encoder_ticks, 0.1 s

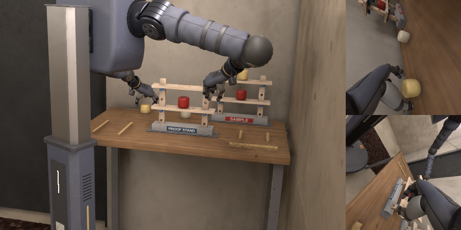R joints 41 74 -60 116 110 -48 -103, 428 -226 213, 46 21 -87, -40 91 0, 11, tips 15 29 124, 15 65 125, 7 43 74, -10 40 66, -22 39 60. L joints 40 41 -60 68 35 -26 -16, 659 334 51, 36 39 -85, -73 68 0, 73, tips 15 -3 125, 24 -90 126, 7 -90 126, -10 -41 66, -22 -39 60. Torso joints 827. Base. Camera -997 -1102 585, 77 58 -26, 61 -79 3
2510,2888,1368,3363,3301,1501,880,11,15,29,124,15,65,125,7,43,74,-10,40,66,-22,39,60,2502,2518,1369,2818,2452,1748,1868,73,15,-3,125,24,-90,126,7,-90,126,-10,-41,66,-22,-39,60,827,0,0,2048

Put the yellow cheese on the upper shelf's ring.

2510,2889,1368,3364,3301,1501,880,11,15,28,124,15,65,125,6,43,74,-10,40,66,-22,39,60,2502,2502,1360,2777,2462,1778,1852,66,15,-5,125,24,-87,126,7,-85,126,-10,-41,66,-22,-39,60,827,0,0,2048
